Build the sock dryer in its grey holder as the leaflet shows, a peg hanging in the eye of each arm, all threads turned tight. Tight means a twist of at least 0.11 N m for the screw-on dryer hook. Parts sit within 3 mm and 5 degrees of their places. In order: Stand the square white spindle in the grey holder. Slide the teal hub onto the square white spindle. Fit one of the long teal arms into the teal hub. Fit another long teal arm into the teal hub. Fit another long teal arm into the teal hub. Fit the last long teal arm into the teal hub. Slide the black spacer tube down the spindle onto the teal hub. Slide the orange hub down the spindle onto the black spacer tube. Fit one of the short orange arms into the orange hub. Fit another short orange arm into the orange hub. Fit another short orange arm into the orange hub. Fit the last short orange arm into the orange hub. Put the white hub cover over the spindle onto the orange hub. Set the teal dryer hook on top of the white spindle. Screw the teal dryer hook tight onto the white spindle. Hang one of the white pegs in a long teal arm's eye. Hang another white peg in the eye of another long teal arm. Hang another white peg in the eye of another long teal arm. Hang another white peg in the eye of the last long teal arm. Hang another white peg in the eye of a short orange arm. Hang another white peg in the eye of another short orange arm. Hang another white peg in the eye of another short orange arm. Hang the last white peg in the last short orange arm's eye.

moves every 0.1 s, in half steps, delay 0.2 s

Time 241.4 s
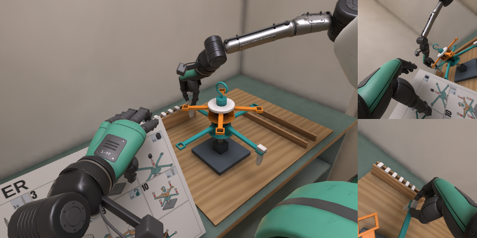C535 R499602422499600502441498581012t515527624i515563626m506545564r490541556l478542551e599540395 L474575332501574567463562431096t515512623i521394624m504394625r487393622l472396602e486614232

Rt500494500i499507500m500501503r500499502l501498502
Rt500497500m500499507r500499506l500499503
Rm500499504r500499505l501498505
Rm500497505l500499503
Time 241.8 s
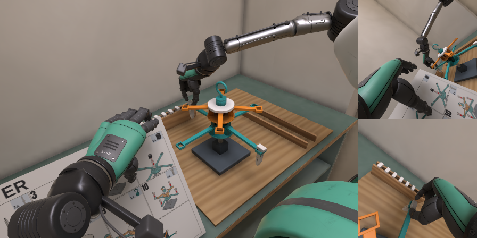C535 R499602422499600502441498581020t515522624i515569626m506545565r490541557l478541552e599540395 L474575332501574567463562431096t515512623i521394624m504394625r487393622l472396602e486614232

R500484500m500499504r500501504l501498503
R500466500l501499503
R491460516497500503500
R480472536493500508500m500501502r500500502l500500502
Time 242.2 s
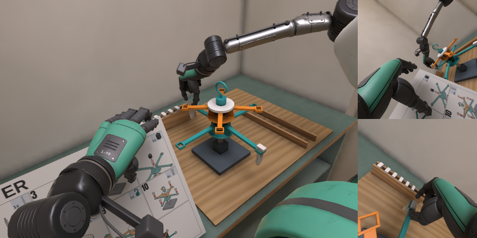C535 R499600422498600502441498581020t515522624i515571626m506542572r490541563l479539557e599539395 L474575332501574567463562431096t515512623i521394624m504394625r487393622l472396602e486614232

R466496563488500513500e474528502
R454518580484500516500r500499501
R451540583484500516500
R458558573487502515500
